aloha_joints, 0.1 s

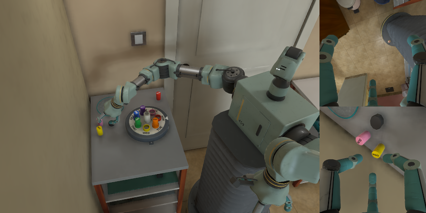R joints 74 55 -73 88 81 -99 -17, 616 -463 942, 40 -33 -85, 23 94 -25, 48, tips 0 -32 147, 28 16 146, -28 16 146. L joints -14 130 42 115 -82 111 -80, 338 301 1220, 0 0 -100, 0 -100 0, 142, tips 0 82 147, 71 -41 147, -71 -41 147. Torso joints 371. Base. Camera 725 472 1930, -29 -64 -71, -91 41 0
[-0.247, 2.265, 0.729, 2.012, -1.431, 1.934, -1.402, 1.00, 0.000, 0.082, 0.147, 0.071, -0.041, 0.147, -0.071, -0.041, 0.147, 1.285, 0.968, -1.280, 1.533, 1.416, -1.722, -0.302, 0.34, 0.000, -0.032, 0.147, 0.028, 0.016, 0.146, -0.028, 0.016, 0.146, 0.371, 0.000, 0.000, 0.000]

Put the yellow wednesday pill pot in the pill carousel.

[-0.247, 2.264, 0.729, 2.013, -1.431, 1.935, -1.402, 1.00, 0.000, 0.082, 0.147, 0.071, -0.041, 0.147, -0.071, -0.041, 0.147, 1.251, 0.897, -1.263, 1.360, 1.313, -1.574, -0.470, 0.34, 0.000, -0.032, 0.147, 0.027, 0.015, 0.146, -0.028, 0.015, 0.146, 0.371, 0.000, 0.000, 0.000]
